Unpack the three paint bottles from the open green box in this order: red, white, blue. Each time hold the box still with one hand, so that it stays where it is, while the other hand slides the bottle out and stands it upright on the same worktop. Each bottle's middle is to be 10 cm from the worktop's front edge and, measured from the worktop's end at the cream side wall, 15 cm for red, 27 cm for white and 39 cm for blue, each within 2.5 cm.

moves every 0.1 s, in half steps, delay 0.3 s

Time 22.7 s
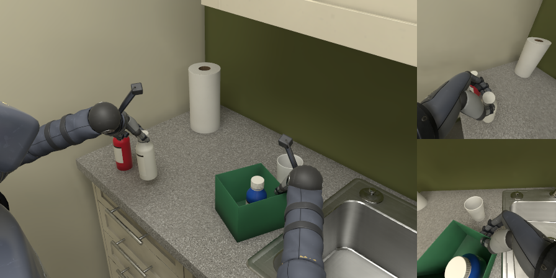C532 R545670466452574547581517556000t515539624i524554626m506553625r490542557l478542552e529642351 L450655505551579534556500417026t515475624i523435625m506435626r490457556l478458551e365646468

L499504499
hold
hold
hold
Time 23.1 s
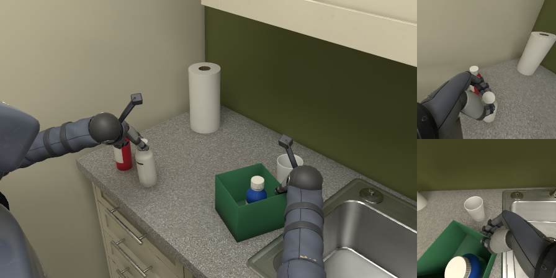C532 R545670466452574547581517556000t515538624i524554626m506553625r490542557l478542552e529642351 L450659505551579534556500417026t515475624i523435625m506435626r490457556l478458551e364647467

L501502499t500489498i500505499m500506498
Lt501500500i500501500m500501500
Lt500501500i500498500m500498500
Lt500502500i499497500m500497500
L500502500t500503500i500496500m500496500
Lt500507500i500492500m500490500r500501502l500501501
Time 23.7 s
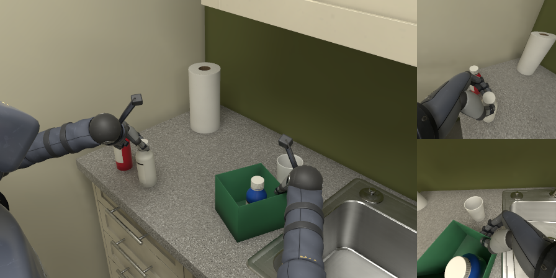C532 R545670466452574547581517556000t515538624i524554626m506553625r490542557l478542552e529642351 L450659505551579534556500417029t516478625i523434625m506434626r490457556l478458551e364647467

Lt500512499i500486500m500485499r500504504l500500503
Li500488500r500501505l500501503
Lt500505500r500501503l501502506
L500494500m500498500r500499504
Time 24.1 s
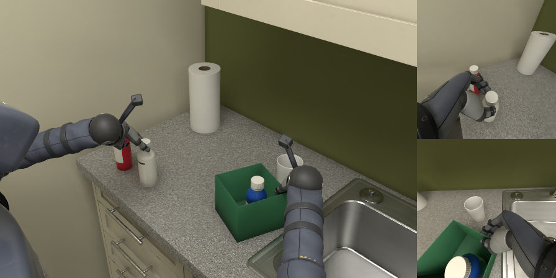C532 R545670466452574547581517556000t515538624i524554626m506553625r490542557l478542552e529642351 L450659505551579534556500417046t515484624i523424625m506423626r490458558l478459552e364647467

L499476499r500500504l500500503
L501454499l500500502
L506428498500502500500r500500502
L522422489500506500500
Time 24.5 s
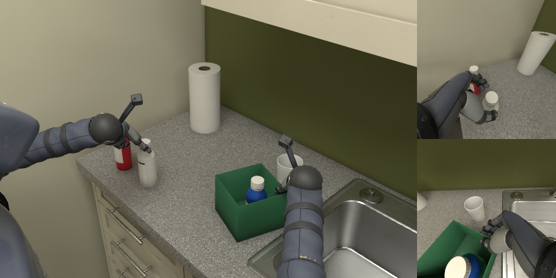C532 R545670466452574547581517556000t515538624i524554626m506553625r490542557l478542552e529642351 L450657505551579534556500417058t515490624i523417625m506417625r490459563l478460558e364647467

L550446469500516500500r500501501
L578474455500522500500r500501501e564502512
L591494449501526499500
L592500447501526499500
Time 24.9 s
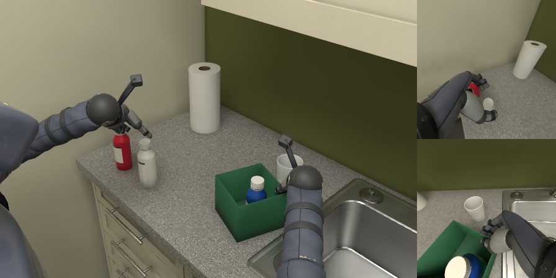C532 R545670466452574547581517556000t515538624i524554626m506553625r490542557l478542552e529642351 L455644502553579531551499414058t515489624i523417625m506417625r490459565l478461559e373645470

L591504446500526497500
L591504446500528497500e565510495
L592506447500528497500e560506495
L592504447500528497500
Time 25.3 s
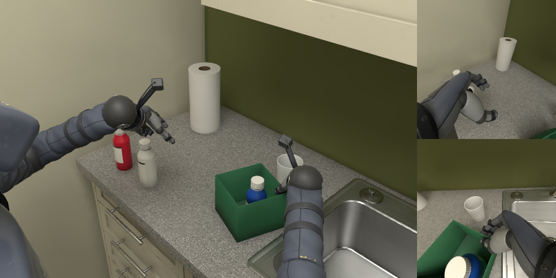C532 R545670466452574547581517556000t515538624i524554626m506553625r490542557l478542552e529642351 L475643490558579521534500406058t515489624i523417625m506417625r490460566l478461559e388647471

L592504447500526497500
L591504446500526497500
L591504446500526497500e562500485
L591504449501526499500e559496485
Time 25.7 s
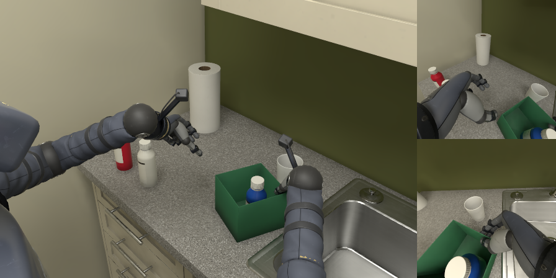C532 R545670466452574547581517556000t515538624i524554626m506553625r490542557l478542552e529642351 L495644478562578509515499401058t515489624i523417625m506417625r490460566l478461559e402648469

L589504450501526499500e558496481
L579504454500524497500e554496479
L557502465499518499500
L534502481499510499500
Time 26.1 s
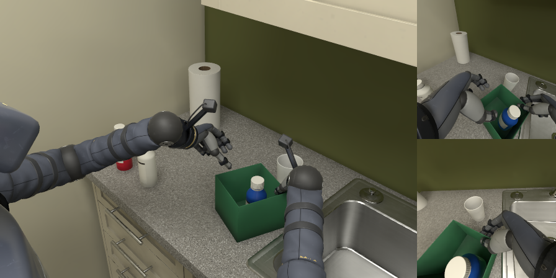C532 R545670466452574547581517556000t515538624i524554626m506553625r490542557l478542552e529642351 L514645466563577497495500400058t515489624i523417625m506417625r490460566l478461559e416648465

L515500492
Rt499507498i499496499m500498499
hold
L499498501500502500500
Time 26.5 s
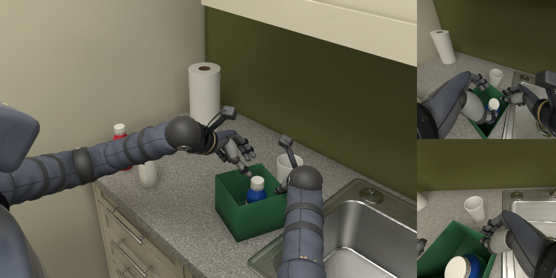C532 R545670466452574547581517556000t515538624i524554626m506553625r490542557l478542552e529642351 L523645460564577491487500401058t515489624i523417625m506417625r490460566l478461559e421648462

hold
L499500501500500500500
hold
L501502499t500497500i501503500m500502500
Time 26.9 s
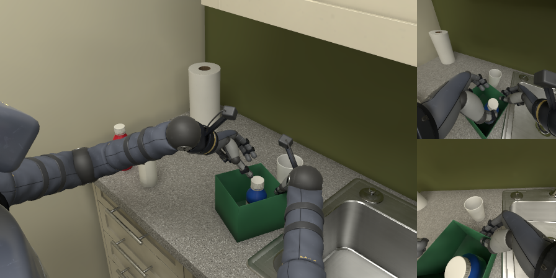C532 R545670466452574547581517556000t515538624i524554626m506553625r490542557l478542552e529642351 L523645460564577490486500401058t515489624i523417625m506417625r490460566l478461559e421648462

L509510498t500495500i501505500m500505500
L519520497
L523538498t500496500i500505500m500505500
L523550498t500496500i500505500m500505500
L514552498t500496500m500505500
